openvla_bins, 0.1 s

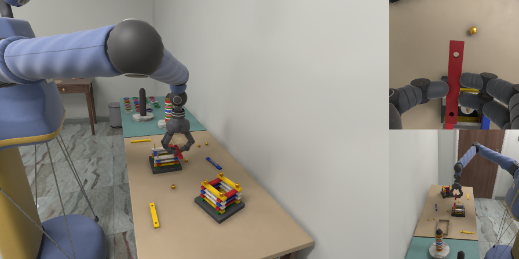R -80 106 1030, -4 92 39, -95 9 -30, 13, tips 0 -19 158, 15 17 160, -15 17 160. Base. Camera 644, 5 -92 -40

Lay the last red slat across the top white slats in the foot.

109 123 137 128 127 127 0 128 128 128 128 128 128 128 128 128 128 128 128
